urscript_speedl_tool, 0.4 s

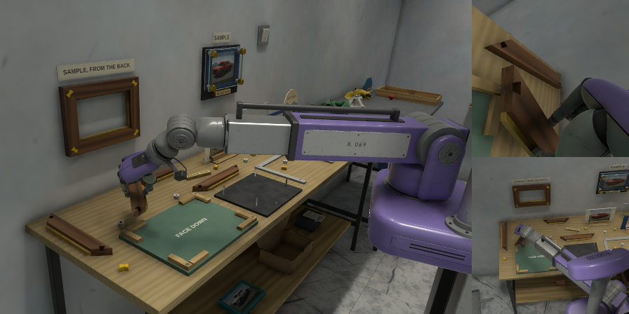R -228 477 910, -10 87 48, -95 6 -31, 11, tips 15 24 122, 15 68 123, 7 33 70, -8 29 64, -17 31 56. Base. Camera 578, 2 37 93, 100 -6 0

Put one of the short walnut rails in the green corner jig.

speedl(in_tool([0.120, -0.037, -0.047, -0.32, -0.06, -0.60]), a=5)
rq_move(255)
set_thumb([0.000, 0.000, 0.000])
set_index([0.000, 0.000, 0.000])
set_middle([0.000, 0.000, 0.000])
set_ring([0.000, 0.000, 0.000])
set_little([0.000, 0.000, 0.000])
set_base([0.000, 0.000, 0.000])
